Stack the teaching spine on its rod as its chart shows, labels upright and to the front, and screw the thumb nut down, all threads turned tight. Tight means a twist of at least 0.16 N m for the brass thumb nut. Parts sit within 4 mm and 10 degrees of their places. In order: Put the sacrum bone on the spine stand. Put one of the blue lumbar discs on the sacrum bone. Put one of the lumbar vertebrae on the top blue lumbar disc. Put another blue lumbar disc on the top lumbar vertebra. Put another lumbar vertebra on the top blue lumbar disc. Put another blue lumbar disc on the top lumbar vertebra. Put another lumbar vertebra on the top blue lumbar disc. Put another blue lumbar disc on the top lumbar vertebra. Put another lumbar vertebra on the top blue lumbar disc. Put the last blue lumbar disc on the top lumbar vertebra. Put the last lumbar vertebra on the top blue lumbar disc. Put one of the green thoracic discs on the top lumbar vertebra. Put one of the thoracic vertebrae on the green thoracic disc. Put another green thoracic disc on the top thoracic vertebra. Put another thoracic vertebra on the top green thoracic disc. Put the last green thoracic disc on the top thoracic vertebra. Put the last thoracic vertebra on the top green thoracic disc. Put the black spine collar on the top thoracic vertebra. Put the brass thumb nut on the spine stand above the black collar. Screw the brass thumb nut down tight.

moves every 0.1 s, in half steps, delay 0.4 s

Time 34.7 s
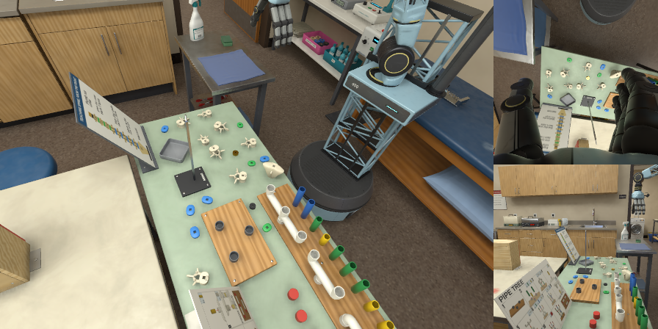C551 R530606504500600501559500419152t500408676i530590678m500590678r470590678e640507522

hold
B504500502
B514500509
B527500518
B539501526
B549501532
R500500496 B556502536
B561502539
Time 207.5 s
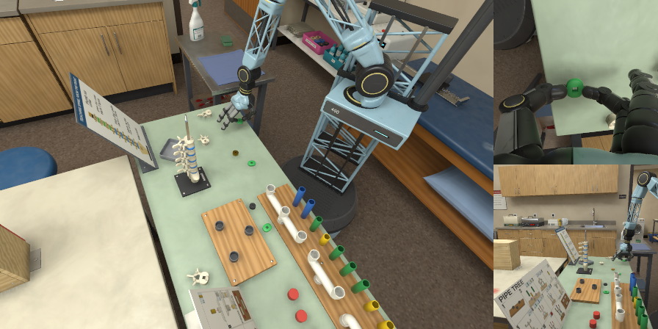C551 R507716499490599496409489460023t500474658i530600674m500521660r470600674e550538492

R455404434
R453402433501498497500
R453400426
R452400424500498500500
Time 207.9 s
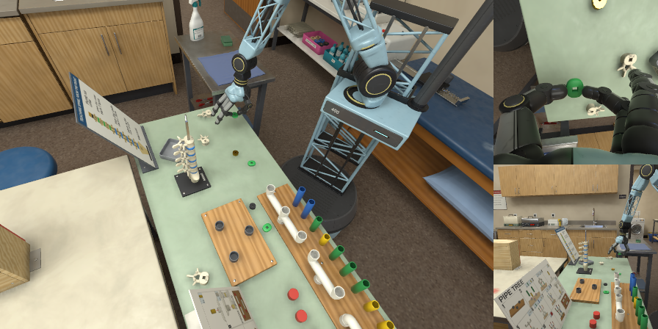C551 R498695486490599496410489459023t500474658i530600674m500521660r470600674e561527474

R453402426
R455404425500498500500
R453406423
R454408420500498500500
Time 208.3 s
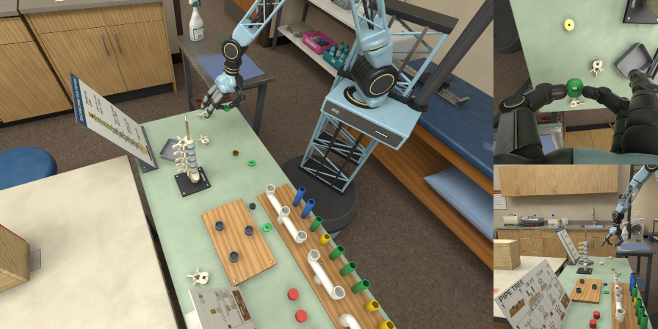C551 R489676473490599496410489458023t500474658i530600674m500521660r470600674e572520462

R453410419
R455410415499498498500
R456412412
R458418411500498500500
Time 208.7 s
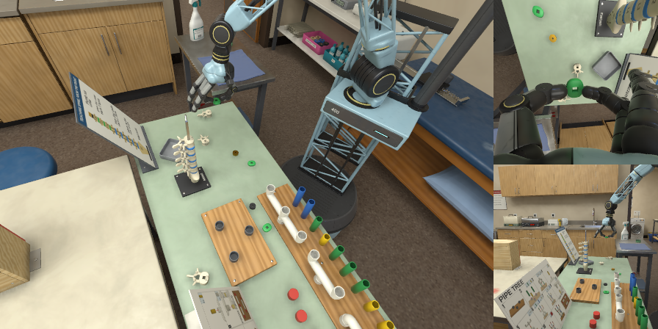C551 R479655457490599496410489457023t500474658i530600674m500521660r470600674e579517456

R460426411
R465438415
R471448421498498501500
R480464427
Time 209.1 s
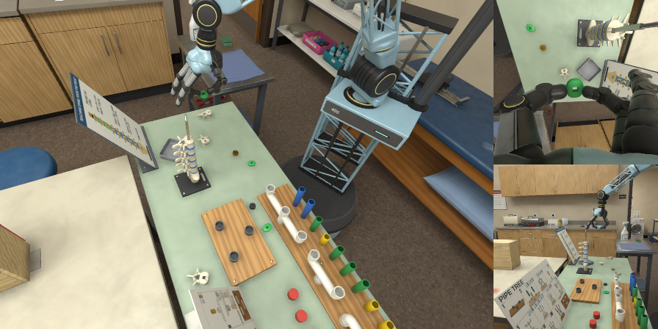C551 R469633436491599496411490456023t500474658i530600674m500521660r470600674e580518450

R487476435
R492490446
R498500459
R499502477
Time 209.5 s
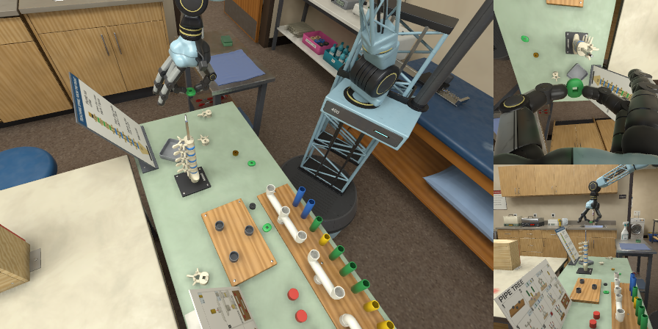C551 R463622420490599496411489455023t500474658i530600674m500521660r470600674e577520444

hold
hold
hold
R502512496500502500500
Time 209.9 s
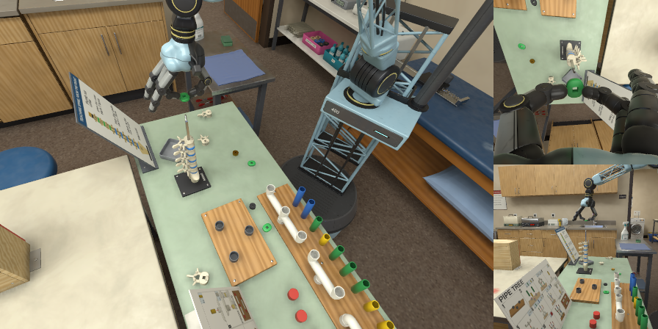C551 R461620409490599496411489455023t500474658i530600674m500521660r470600674e576522440

R504524495500506500500
R503534493500508500500
R504536495500506500500
R502530496
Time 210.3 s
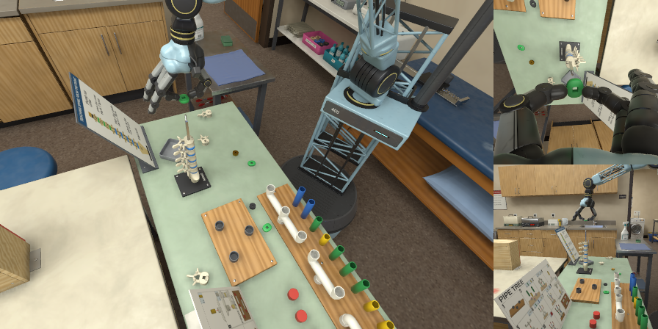C551 R461620409490599495411489455023t500474658i530600674m500521660r470600674e576522440

R502522499
R500518500
R498516501
R500516500
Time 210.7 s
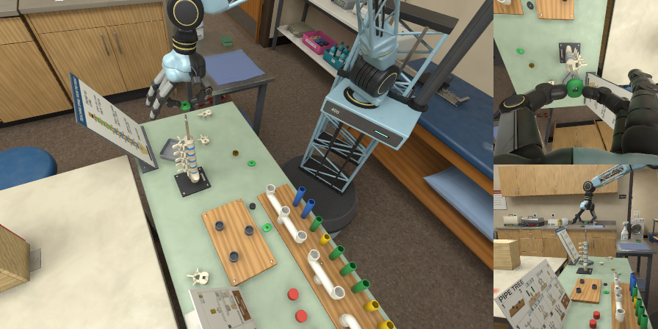C551 R462627408490599496409489460023t500474658i530600674m500521660r470600674e575524438

R501520502
R501524502
R500528500
R500530500
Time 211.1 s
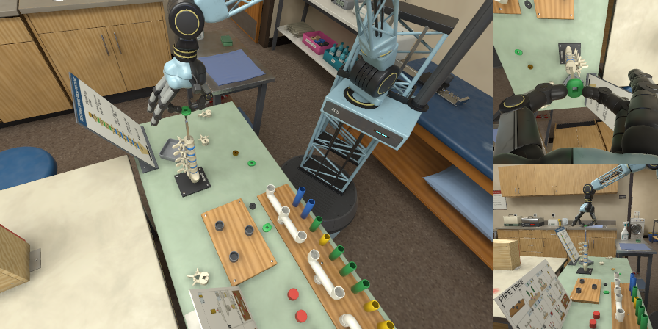C551 R462631407490599496409489459023t500474658i530600674m500521660r470600674e574524438

R500536500503502501500
R502542499515502505500
R505544497528500511500
R504550495536500515500
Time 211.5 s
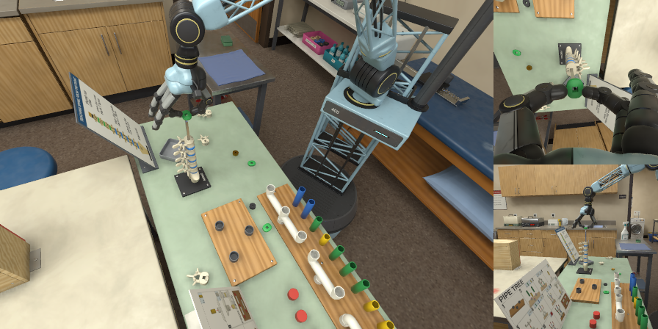C551 R462636407490599496409489459023t500474657i530600674m500521660r470600674e573525437

R501540494538500519500
R505532492540500518500t500502500m500497500
R505532490540500518500t500502501i500524483m500500502r500525483
R501522494526500512500t500504501m500498502
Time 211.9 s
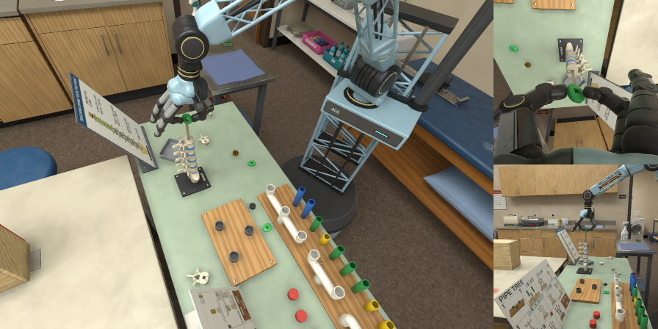C551 R462645407483598513410490458017t500476657i530600674m500517658r470600674e574529427

R501506497t500505501m500497502
Rt500505501m500496501
Rt500505500m500495500
Rt500505500m500495500
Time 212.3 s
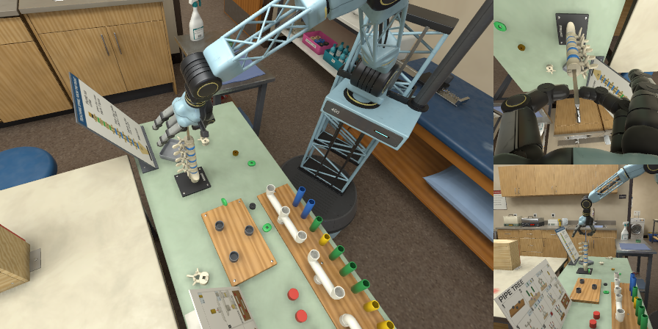C551 R462652406473589536411491456013t500478657i530617664m500515659r470617663e578535411

Rt500504500m500495500
Rt500504500
Rt500504500
Rt500505500
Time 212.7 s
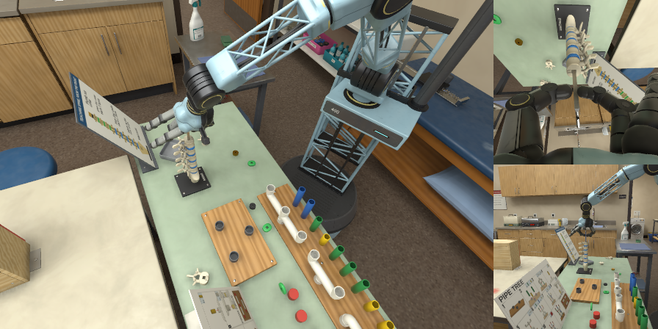C551 R462651406473589537411491456004t500483658i530624657m500511660r470624657e578536410

Rt500500499m500498499
Rt500501498i500497503m500496497r500497503
Rt500501498i500493506r500495504
Rm500496498r500494505
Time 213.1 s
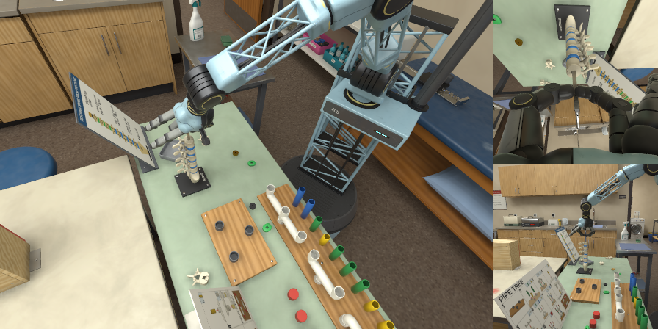C551 R462651406473589537411491456000t500487659i530624657m500508661r470624657e578536410

Rt500499499m500500499r500497503
R502498499t500490502i500502498m500511500r500501499
R502494496t500484501i500506495m500519500r500505496
R504490495t500480502i500507494m500523501
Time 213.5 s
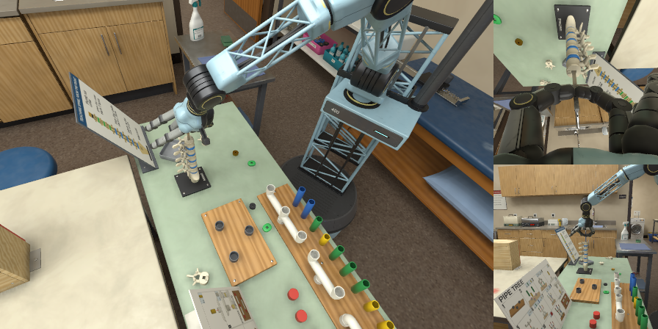C551 R462651406473589537411491456000t500487658i530619662m500507660r470620660e578536410

R506486491
R510482489m500509500
R514472484
R517460478
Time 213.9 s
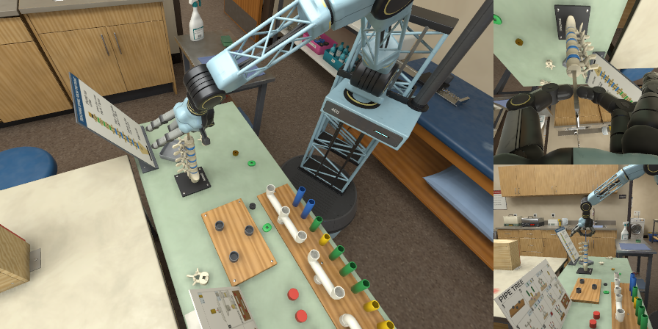C551 R463650406473589537411491456024t500475659i530623659m500522660r470623658e579535411

R522456479497494495500t500500499
R530462483493486485500
R539470494488476477500
R545478500485464472500
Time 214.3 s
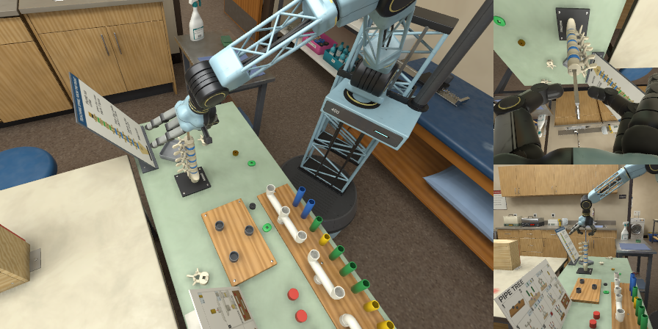C551 R465646403473589536411491456041t500466659i530625657m500531660r470624657e583533411

R550482504482454469500
R550486508479448466500
R551492510478444469500
R552494512478440473500
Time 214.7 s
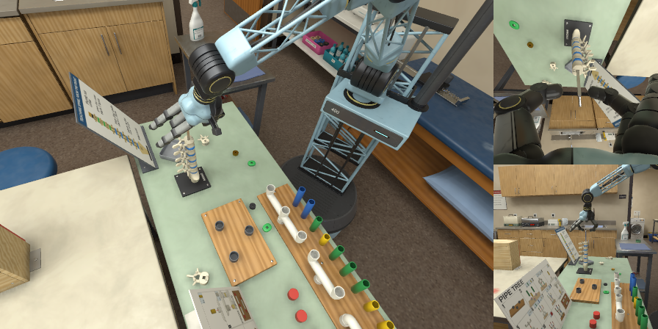C551 R473638400479594527417498444042t500466658i530625657m500531660r470624657e585525422

R554496511483436480500
R554498511490434488500
R559500510496436493500
R560502509498438497500
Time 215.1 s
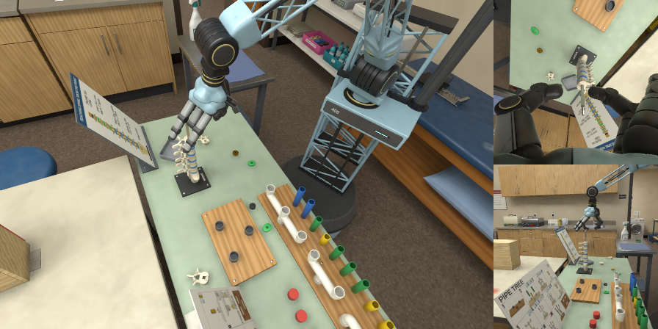C551 R486636401495600506452503412042t500466658i530625657m500531660r470624657e585518438

R557506511499444498500
R551510510500454500500
R545516507502466499500
R535522506502478499500
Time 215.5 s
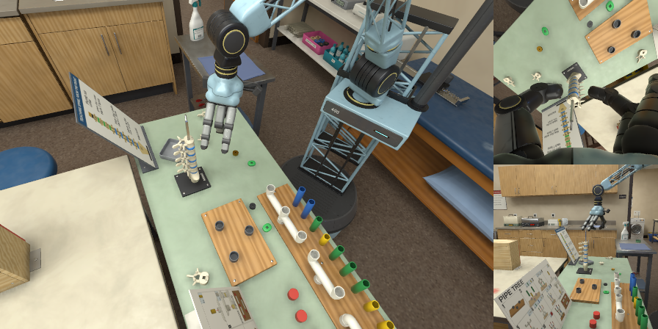C551 R498636403499600500499500400042t500466658i530625657m500531660r470624657e591513447

R519520504499488498500
R508510502499496498500
hold
hold
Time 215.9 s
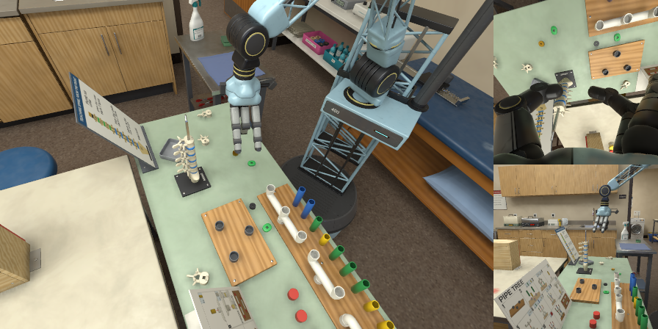C551 R507638404499600500526500403042t500466658i530625657m500531660r470624657e596511450

hold
hold
hold
hold
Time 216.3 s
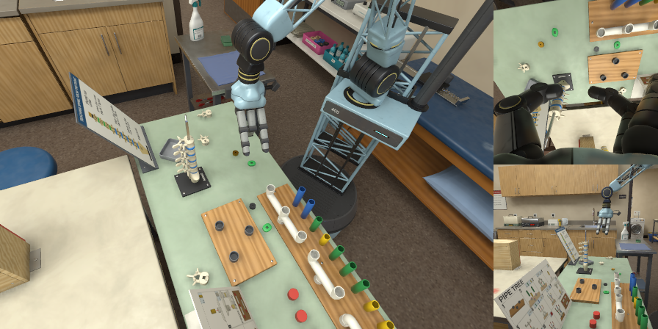C551 R509641405500600500529500404042t500466658i530625657m500531660r470624657e596511451

R499500503
hold
R500500500
hold
R501502494
R509506477
R518514458
R526522441500498500500
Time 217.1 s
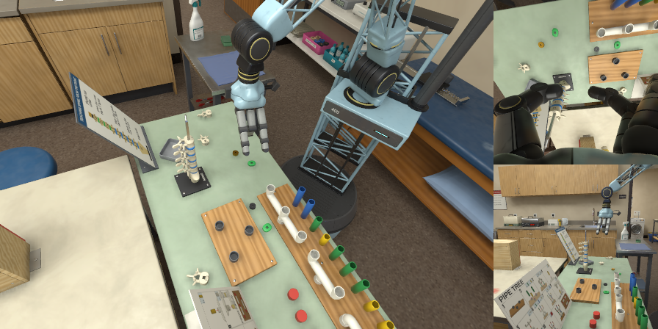C551 R509641405500600500529500404042t500466658i530625657m500531660r470624657e596511451

R530530429
R534538415497496499500
R539546402497494499500
R541550393497494499500
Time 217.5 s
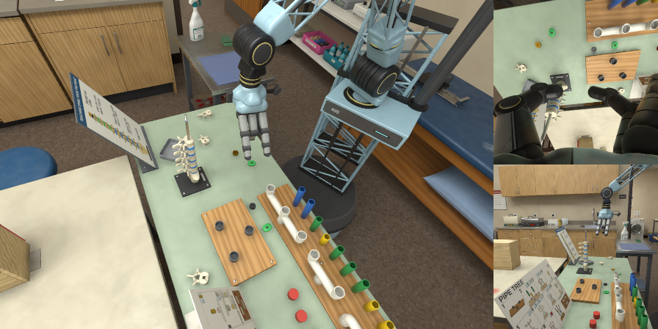C551 R512643399500600500529500404042t500466658i530625657m500531660r470624657e595512447

R543554389497494499500
R545558388497494499500
R545558388496492498500
R543558389494492499500
